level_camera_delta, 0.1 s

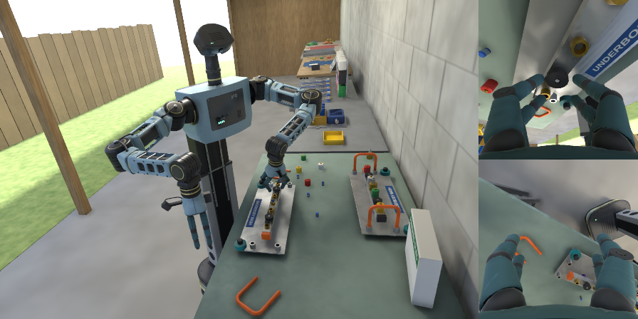R -194 577 747, 1 100 0, -26 0 97, 112, tips 18 -65 131, 19 65 131, -19 65 131, -19 -65 131. L 73 680 1141, -7 95 30, -97 0 -24, 40, tips 19 28 131, 19 -28 131, -19 -28 131, -19 28 131. Base. Camera 1607, -5 43 90, 99 12 0

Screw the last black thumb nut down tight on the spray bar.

R500500500500500500500t500501500i500499500m500500500r500500500 L492500495500429500500t500500500m500500500r500499500 B500500500
